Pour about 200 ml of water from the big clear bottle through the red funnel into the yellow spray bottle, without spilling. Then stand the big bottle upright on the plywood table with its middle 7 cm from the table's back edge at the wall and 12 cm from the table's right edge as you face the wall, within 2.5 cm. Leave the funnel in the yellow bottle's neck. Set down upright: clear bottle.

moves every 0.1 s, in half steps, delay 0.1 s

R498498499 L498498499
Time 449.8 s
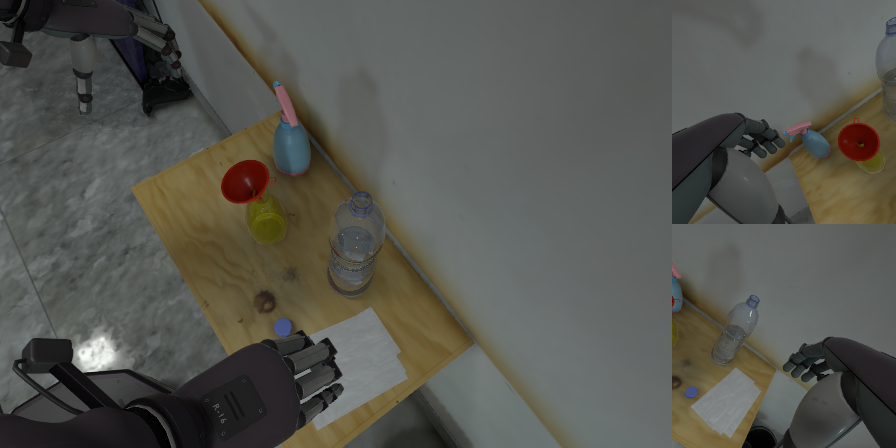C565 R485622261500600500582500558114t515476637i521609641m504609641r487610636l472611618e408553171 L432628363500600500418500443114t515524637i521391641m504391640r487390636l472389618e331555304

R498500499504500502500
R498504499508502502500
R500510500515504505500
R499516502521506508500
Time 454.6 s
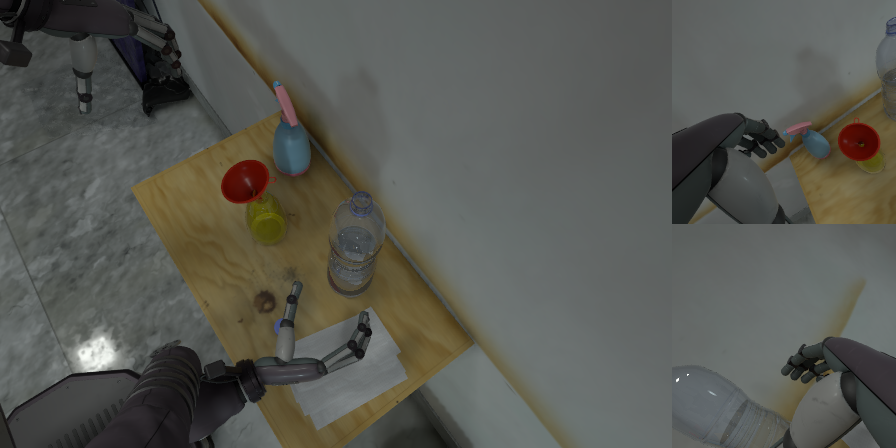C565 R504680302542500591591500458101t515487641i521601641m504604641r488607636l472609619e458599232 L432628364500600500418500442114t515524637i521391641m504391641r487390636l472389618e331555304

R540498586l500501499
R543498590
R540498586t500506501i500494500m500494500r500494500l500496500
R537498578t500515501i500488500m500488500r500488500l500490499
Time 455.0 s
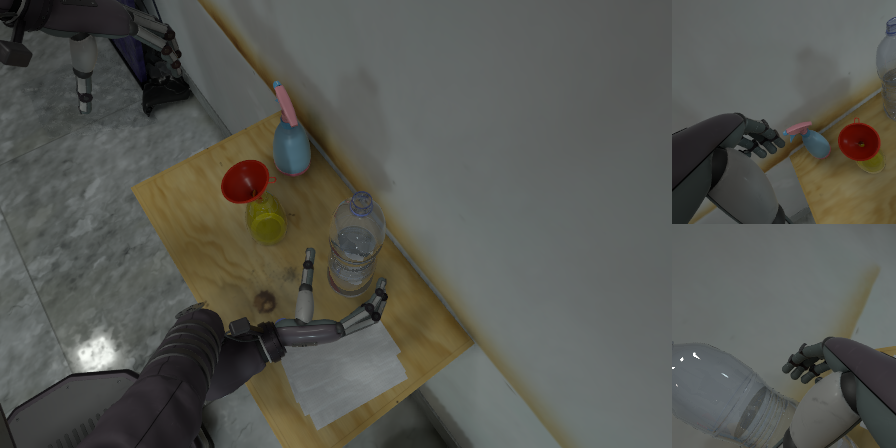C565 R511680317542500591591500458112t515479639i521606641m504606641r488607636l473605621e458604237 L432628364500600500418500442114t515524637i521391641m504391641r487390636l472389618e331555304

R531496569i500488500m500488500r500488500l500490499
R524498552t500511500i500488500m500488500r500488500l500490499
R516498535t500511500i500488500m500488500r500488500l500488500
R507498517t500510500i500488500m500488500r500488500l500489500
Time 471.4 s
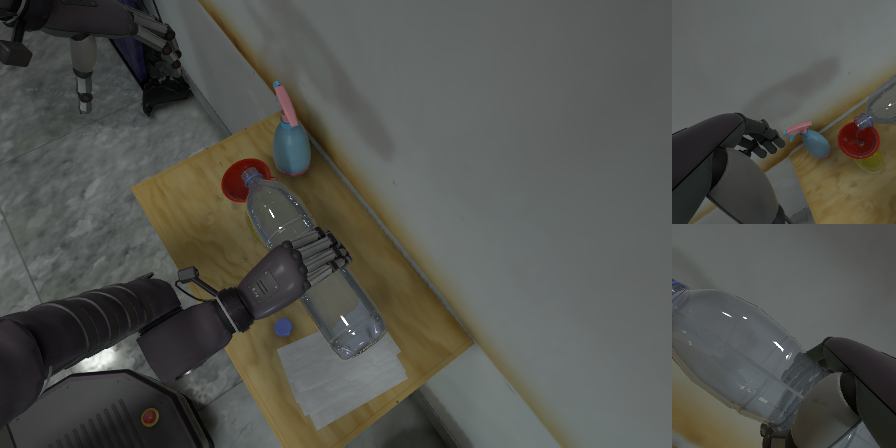C565 R501669317564562546551421536027t518521637i520566638m504561638r487568636l472587620e429577243 L432628364500600500418500442114t515524637i521391641m504391641r487390636l472389618e331555304

hold
hold
R499492497
hold
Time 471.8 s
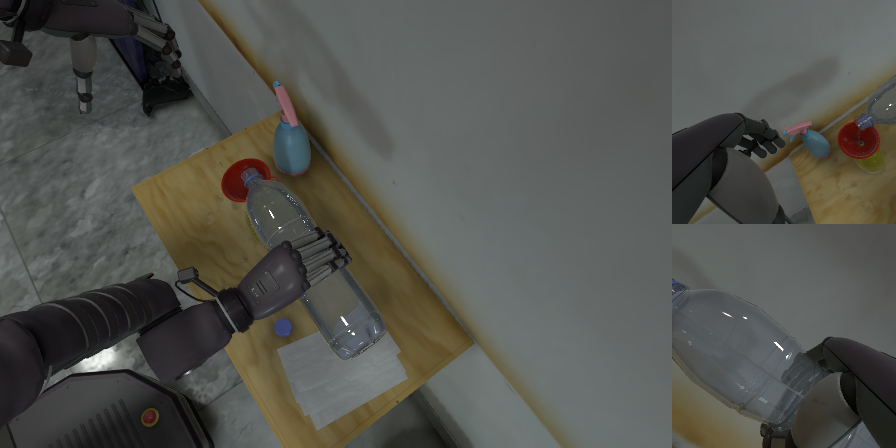C565 R501669317564561546550421536027t518521637i520566638m504561638r487568636l472587620e429577243 L432628364500600500418500442114t515524637i521391641m504391641r487390636l472389618e331555304

hold
hold
hold
hold
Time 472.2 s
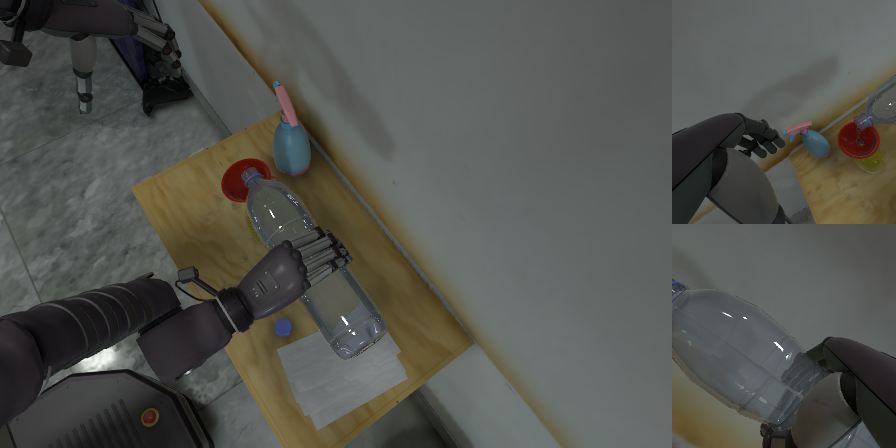C565 R501669317564561546550421536027t518521637i520566638m504561638r487568636l472587620e429577243 L432628364500600500418500442114t515524637i521391641m504391641r487390636l472389618e331555304

hold
hold
R497494496
hold
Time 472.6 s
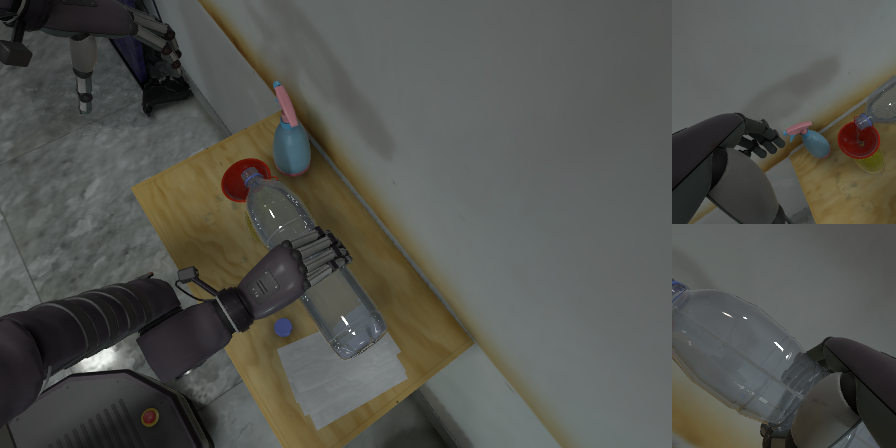C565 R501669317564561546550421536027t518521637i520566638m504561638r487568636l472587620e429577243 L432628364500600500418500442114t515524637i521391641m504391641r487390636l472389618e331555304

hold
hold
hold
hold
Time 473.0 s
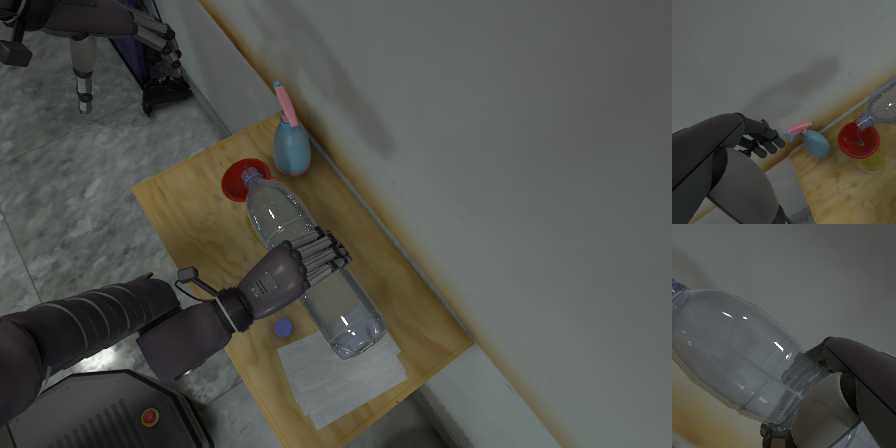C565 R501669317564561546550421536027t518521637i520566638m504561638r487568636l472587620e429577243 L432628364500600500418500442114t515524637i521391641m504391641r487390636l472389618e331555304

hold
R497494496498500499500
hold
hold
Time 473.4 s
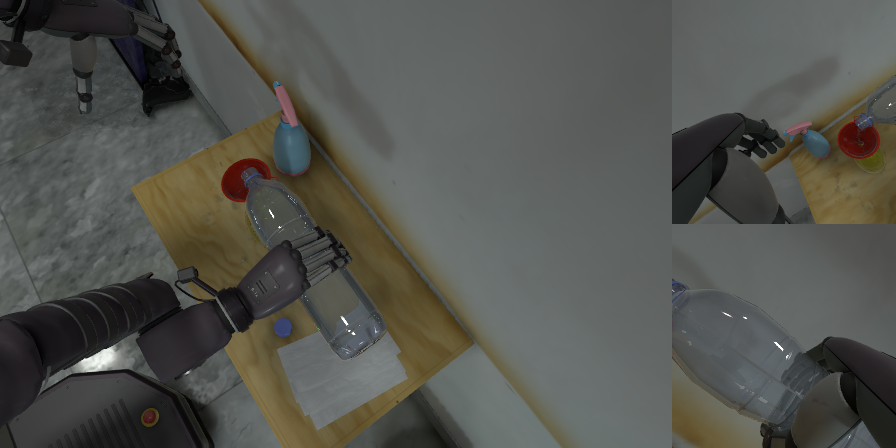C565 R501669317564561546550421536027t518521637i520566638m504561638r487568636l472587620e429577243 L432628364500600500418500442114t515524637i521391641m504391641r487390636l472389618e331555304

R499494497497500501500
hold
hold
hold
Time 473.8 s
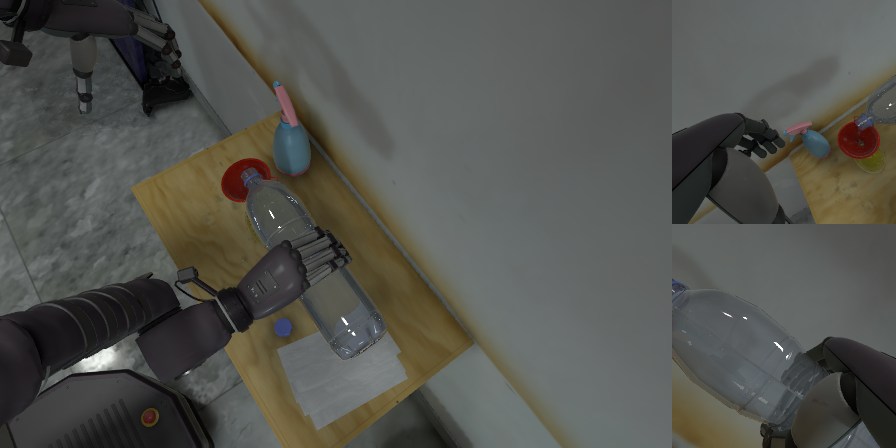C565 R501668317564562546550421536027t518521637i520566638m504561638r487568636l472587620e429577243 L432628364500600500418500442114t515524637i521391641m504391641r487390636l472389618e331555304

hold
hold
hold
hold
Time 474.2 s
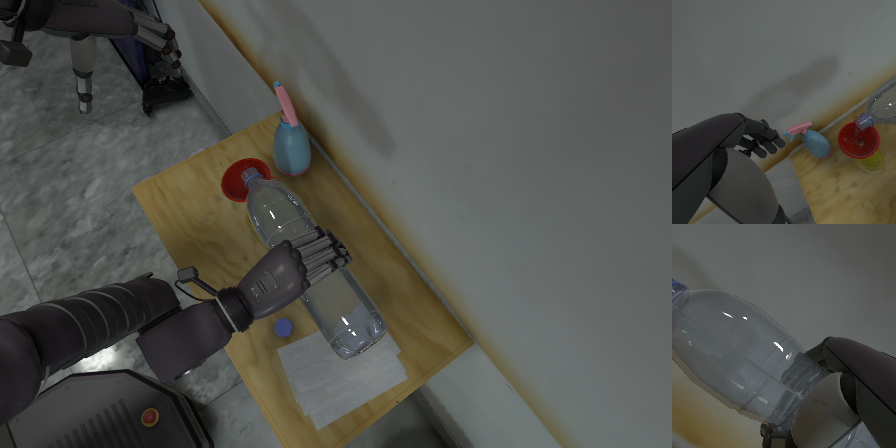C565 R501668317564562546550421536027t518521637i520566638m504561638r487568636l472587620e429577243 L432628364500600500418500442114t515524637i521391641m504391641r487390636l472389618e331555304

hold
hold
R497498496499500502500
R497502496503500504500
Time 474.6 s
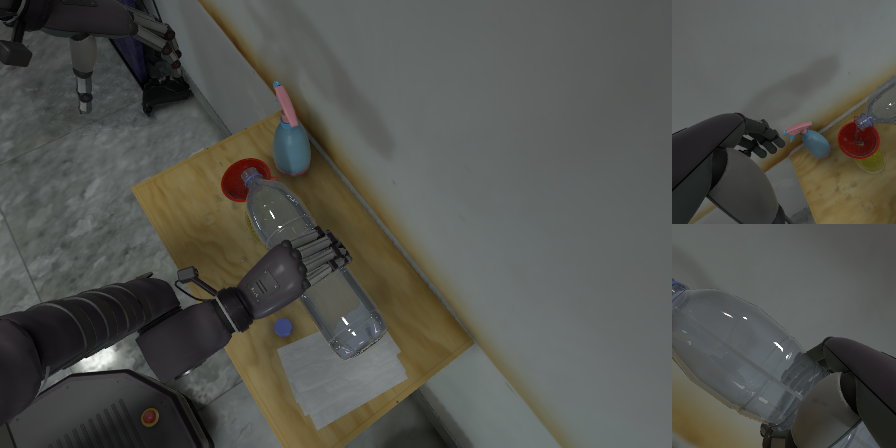C565 R501668317564562546550421536027t518521637i520566638m504561638r487568636l472587620e429577243 L432628364500600500418500442114t515524637i521391641m504391640r487390636l472389618e331555304

R496504498505500504500
R498506499506500505500
R498506499506500505500
R499508497508500506500
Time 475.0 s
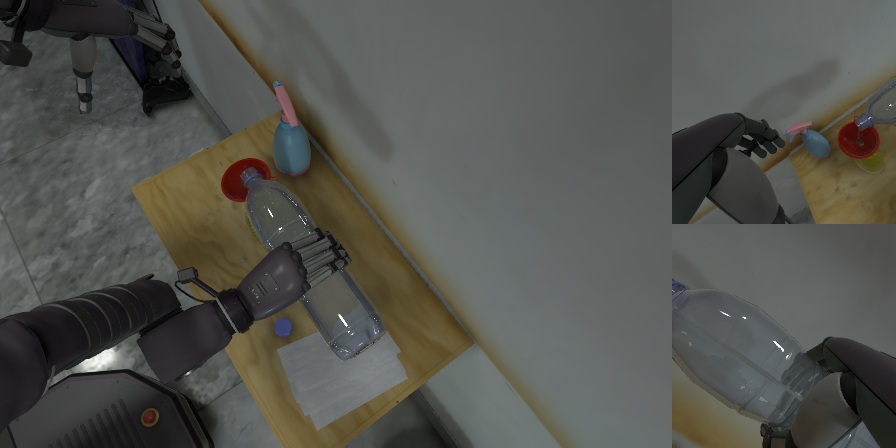C565 R500670317563562548552421533027t518521637i520566638m504561638r487568636l472587620e430578244 L432628364500600500418500442114t515524637i521391641m504391640r487390636l472389618e331555304

R496506498508500506500
R496504498508500506500
R496502500506500505500
R496500498505500504500
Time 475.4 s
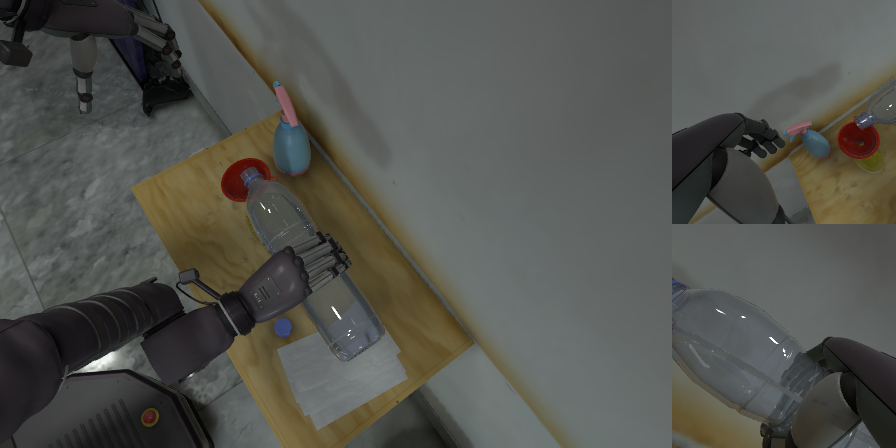C565 R500672318561561551554421529027t518521637i520566638m504561638r487568636l472587620e431579244 L432628364500600500418500442114t515524637i521391641m504391640r487390636l472389618e331555304

R496498498503500504500
R498496499501500503500
hold
hold
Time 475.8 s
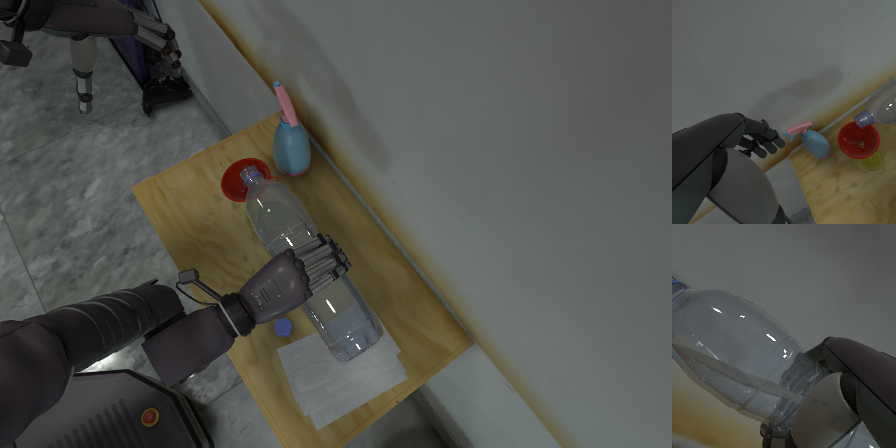C565 R500673318559560554557422526027t519521637i520566638m504561638r487568636l472587620e432580244 L432628364500600500418500442114t515524637i521391641m504391640r487390636l472389618e331555304

hold
R497494496
hold
hold
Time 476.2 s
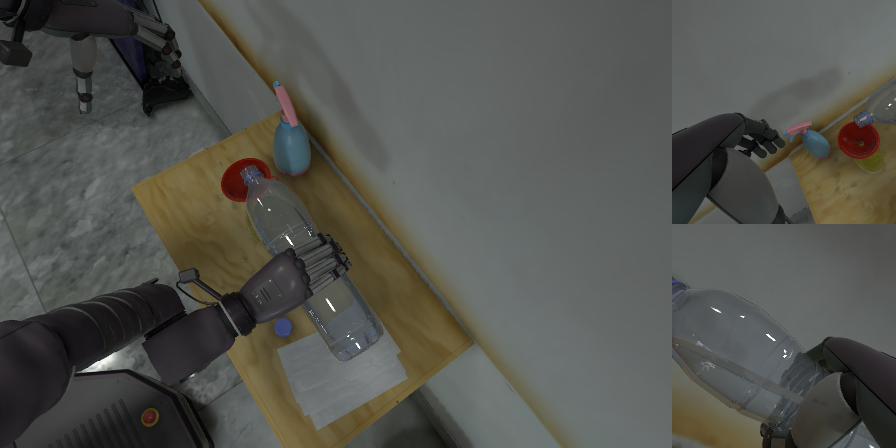C565 R500673318559561554557422526027t518521637i520566638m504561638r487568636l472587620e432580244 L432628364500600500418500442114t515524637i521391641m504391641r487390636l472389618e331555304

hold
hold
hold
R497494496499510502500
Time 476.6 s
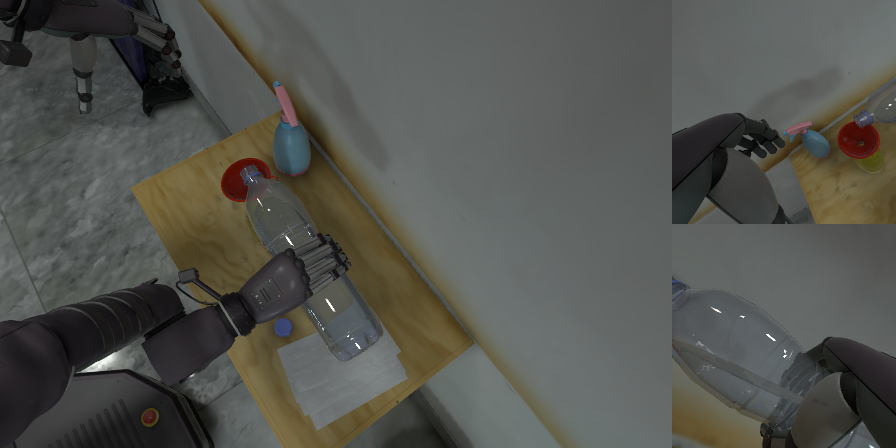C565 R500673318559561554557422526027t518521637i520566638m504561638r487568636l472587620e432580244 L432628364500600500418500442114t515524637i521391641m504391641r487390636l472389618e331555304

R500492496503518504500
R502490492508518506500
R507488490512512508500
R514488485517510511500
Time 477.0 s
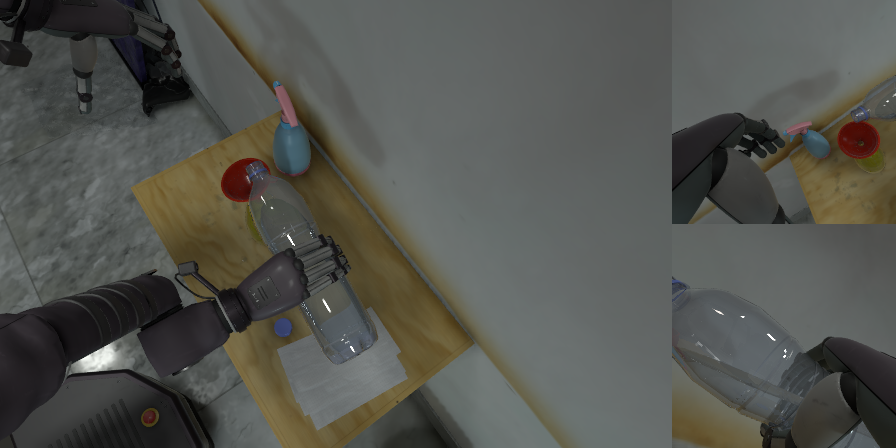C565 R500672318561560551560422519027t519521637i520566638m504561638r487568636l472587620e432581245 L432628364500600500418500442114t515524637i521391641m504391641r487390636l472389618e331555304

R519486485522510513500
R526484484527512513500
R532484485531514515500
R538484485531514515500
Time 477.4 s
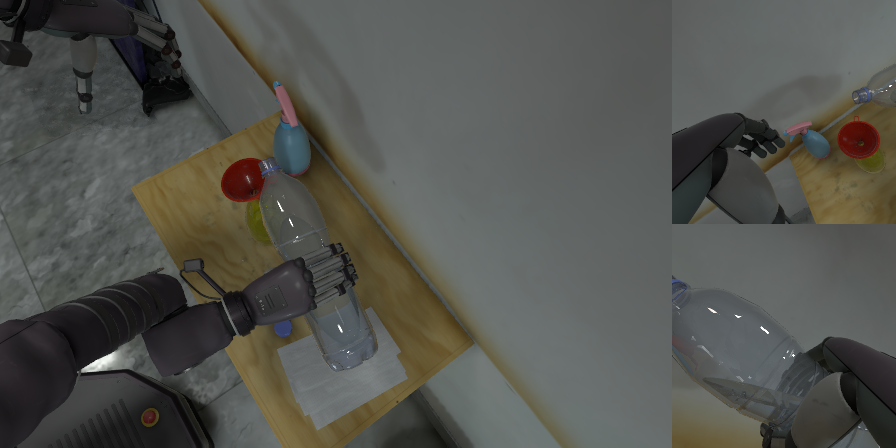C565 R503670316560557556567426503027t519521637i519566638m504561638r487568636l472587621e434581243 L432628364500600500418500442114t515524637i521391641m504391641r487390636l472389618e331555304

R540486486532516516500
R546486489533516514500
R546488492533516514500
R550488493532516511500
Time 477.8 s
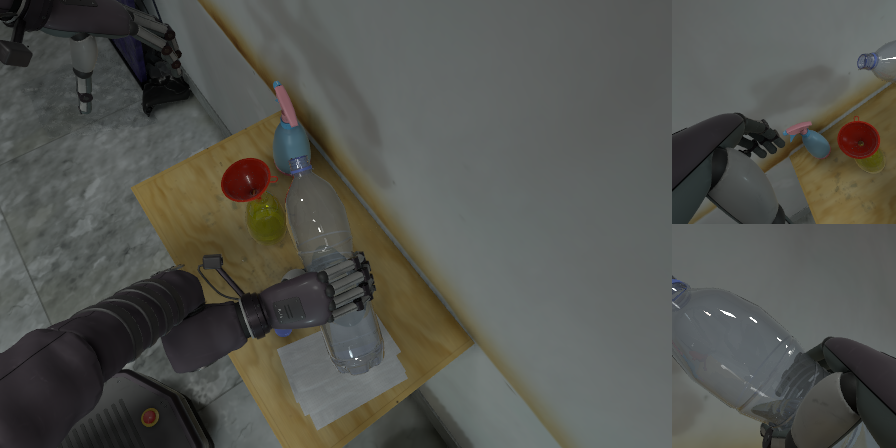C565 R511668315561550562573435481027t518521637i519566638m504561638r487568636l472587621e439583241 L432628364500600500418500442114t515524637i521391641m504391641r487390636l472389618e331555304

R554490495532516511500
R555492496533516510500
R557496497533518510500
R557498497534518508500
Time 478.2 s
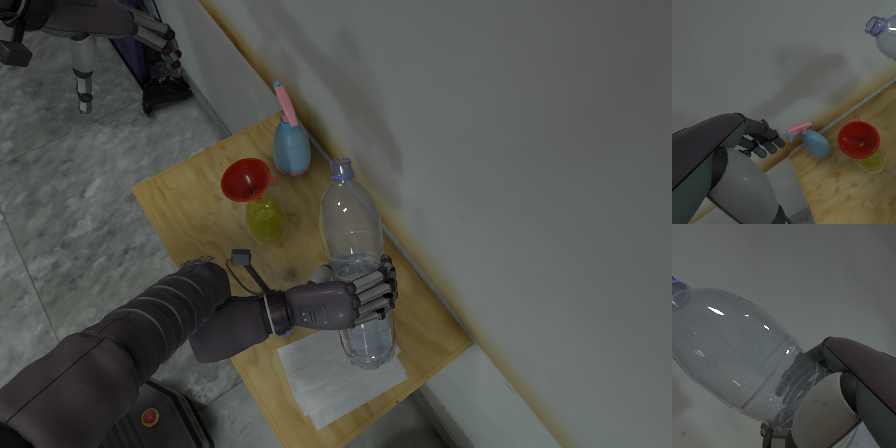C565 R521667314564539566575448459027t518521637i519566638m504561638r487568636l472587621e444588240 L432628364500600500418500442114t515524637i521391641m504391641r487390636l472389618e331555304

R558502499536516509500
R559506498537514507500
R557508501537514507500
R555514500536514504500
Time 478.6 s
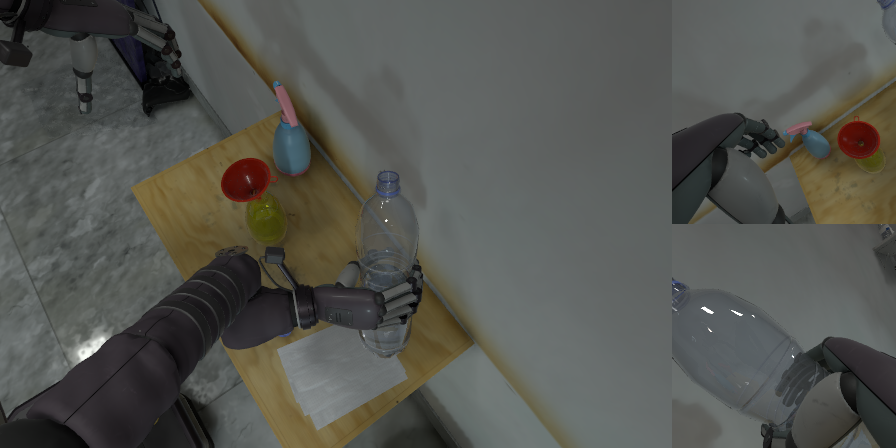C565 R532667315569526568572464441027t518521637i519566638m504561638r487568636l472587620e450596241 L432628364500600500418500442114t515524637i521391641m504391640r487390636l472389618e331555304

R555518500536512504500
R549524500534510503500
R543524499531508504500
R531526500528504502500
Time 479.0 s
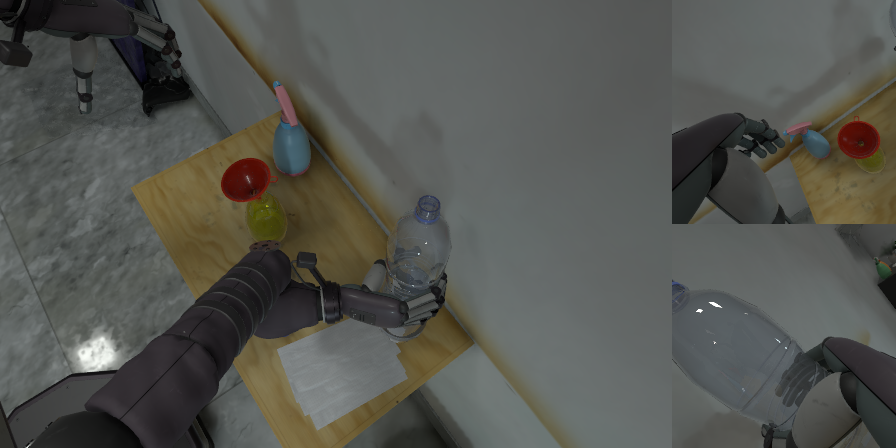C565 R543670315574512567568481429027t517521637i519566638m504561638r487568636l472587620e454606243 L432628364500600500418500442114t515524637i521391641m504391640r487390636l472389618e331555304

R523526498521502502500
R514528498513502502500
R508526497505500503500t503533491i500483496m500497499l500496501
R501522498502500501500
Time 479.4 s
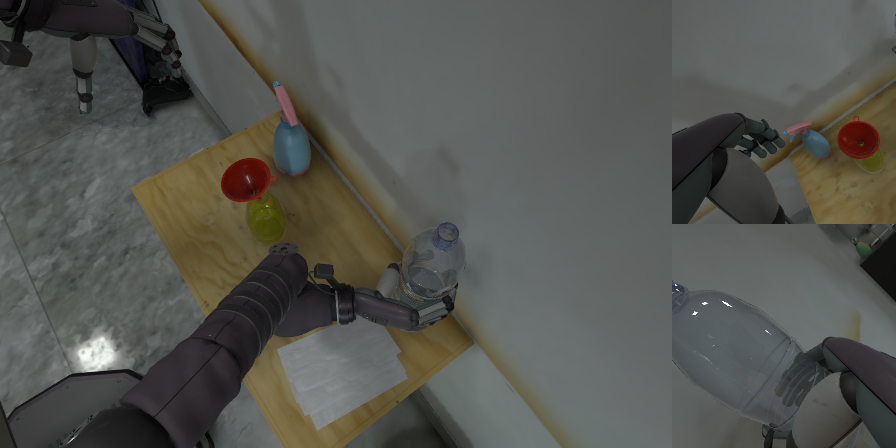C565 R548676315575502566566493425027t516521637i519566638m504561638r487568636l472588620e457615245 L432628364500600500418500442114t515524637i521391641m504391640r487390636l472389618e331555304

R499516497
R499508497499500502500
R499500497
R499496497501500503500
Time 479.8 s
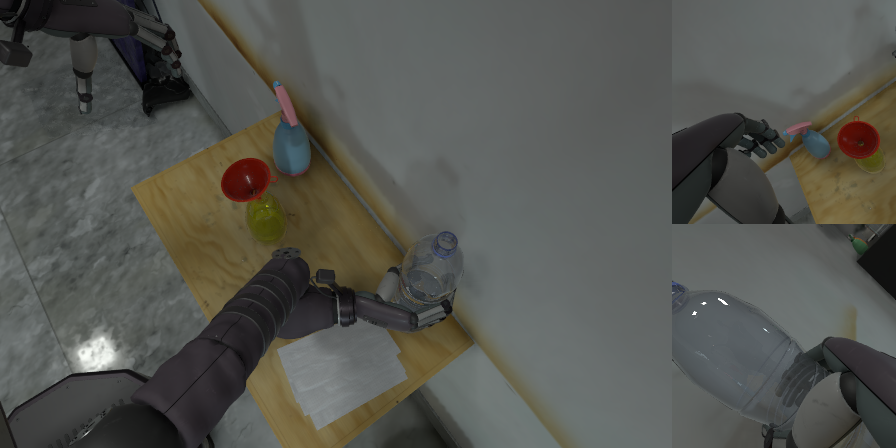C565 R548680315575501566566494425027t517521637i519566638m504560638r487568636l471587621e457619246 L432628364500600500418500442114t515524637i521391641m504391640r487390636l472389618e331555304

hold
Rt504533490m500498499l500497500
R498498499502500501500t503525494i500487498r500496499l500498500
Rt501509499i500496500m500499500r500499500l500499500
